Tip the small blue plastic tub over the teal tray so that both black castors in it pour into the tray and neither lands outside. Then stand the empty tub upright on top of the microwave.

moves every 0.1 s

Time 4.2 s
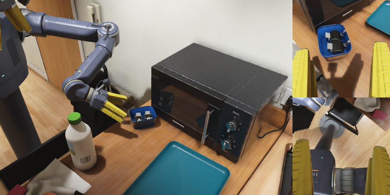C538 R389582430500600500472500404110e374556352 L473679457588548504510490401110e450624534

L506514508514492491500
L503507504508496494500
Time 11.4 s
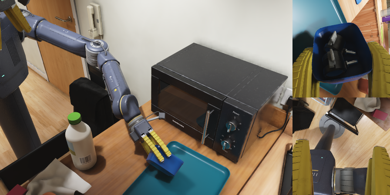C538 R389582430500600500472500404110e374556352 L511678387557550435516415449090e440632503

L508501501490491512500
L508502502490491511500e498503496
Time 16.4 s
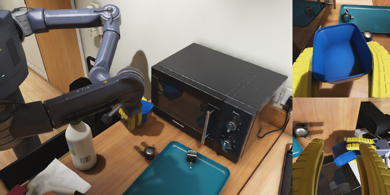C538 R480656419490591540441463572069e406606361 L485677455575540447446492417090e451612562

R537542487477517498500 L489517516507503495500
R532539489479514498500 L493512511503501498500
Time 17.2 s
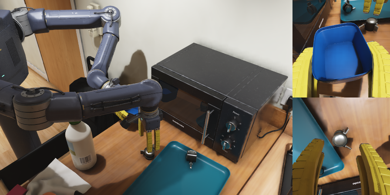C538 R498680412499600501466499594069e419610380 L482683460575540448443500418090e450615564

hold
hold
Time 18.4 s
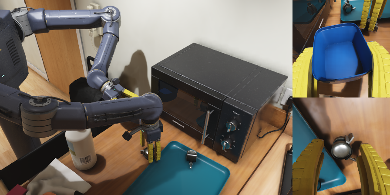C538 R499695412500600500466500594069e420619382 L482683460575540448443500418090e450615564

R500503500
hold
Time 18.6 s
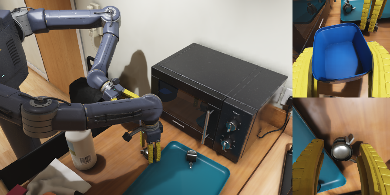C538 R499696412500600500466500594069e420619382 L482683460575540448443500418090e450615564

hold
R500500500500500500465
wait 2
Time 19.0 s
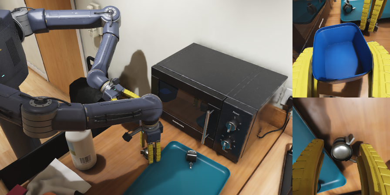C538 R499696412500600500466500594068e420619382 L482683460575540448443500418090e450615564

hold
hold
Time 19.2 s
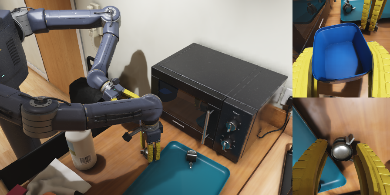C538 R499696412500600500466500594049e420619382 L482683460575540448443500418090e450615564

hold
hold
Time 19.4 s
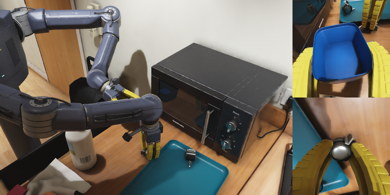C538 R499696412500600500466500594035e420619382 L482683460575540448443500418090e450615564

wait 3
R500500500500500500492
hold
hold
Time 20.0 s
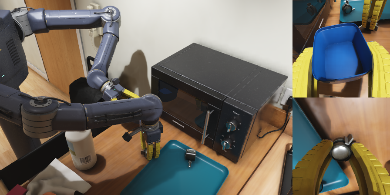C538 R499696412500600500466500594035e420619382 L482683460575540448443500418090e450615564

hold
hold
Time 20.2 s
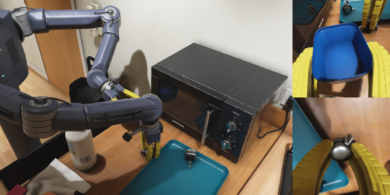C538 R499696412500600500466500594033e420619382 L482683460575540448443500418090e450615564

hold
hold
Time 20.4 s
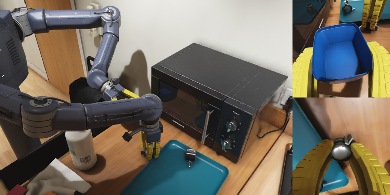C538 R499696412500600500466500594032e420619382 L482683460575540448443500418090e450615564

hold
R500500500500500500495
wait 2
R500495500
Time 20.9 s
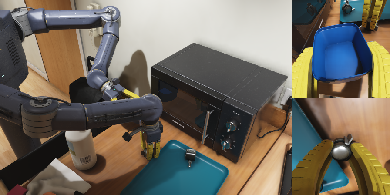C538 R499696412500600500466500594032e420619382 L482683460575540448443500418090e450615564

R500488500
R500478500
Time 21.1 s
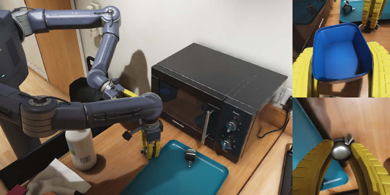C538 R499693412500600500466500594032e420618381 L482683460575540448443500418090e450615564

R499471500501498501500
R500466500503494502500
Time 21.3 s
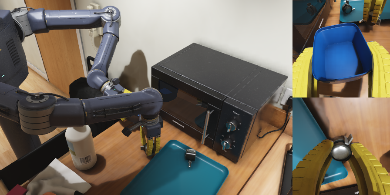C538 R499687412500600500464500593032e420614381 L482683460575540448443500418090e450615564

R500464500504491503500
R499465502505487504500
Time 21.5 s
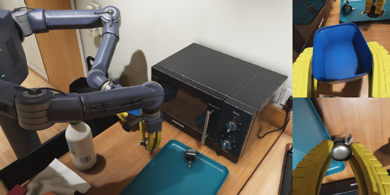C538 R499679412498600503458496591032e420609381 L482683460575540448443500418090e450615564

R498467504506484505500 L500500499
R497471508507482506500 L501500495500501500500
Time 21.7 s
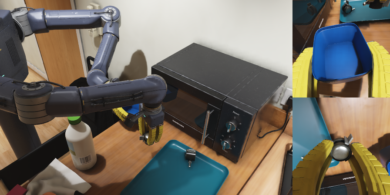C538 R498672413494600507448491585032e420605383 L482683460575540448443500418090e450615564

R495475513507482506500 L502500489500502500500
R492481521507483505500 L504500481500504500500
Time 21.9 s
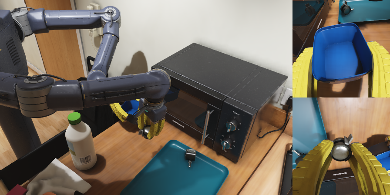C538 R497666415488599511437484576032e421602386 L482683458575540447442500419090e451615562

R489485526507483505500 L506500473500505500500
R488492530506486505500 L507500468500505500500
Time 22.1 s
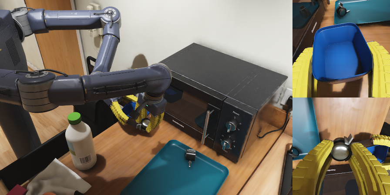C538 R495663421483597515429478566032e422601389 L483683452573540444439500421090e451614558

R489496529504490504500 L507500467500506500500e502494473
R491498523502494502500 L506499467500506500500
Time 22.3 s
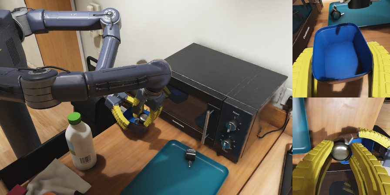C538 R492662428479596516424473560032e423600391 L485683445570540441436500423090e451613552

R494499514501497501500 L506499470500505500500
R497500506501499500500 L504499477500504500500
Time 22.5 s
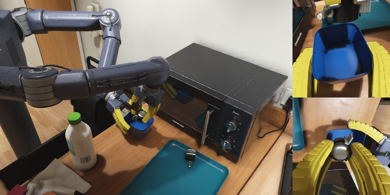C538 R491662431478596516423472557032e423600392 L486683438568540438433500426090e452613547

L503500486500503500500
L501500494
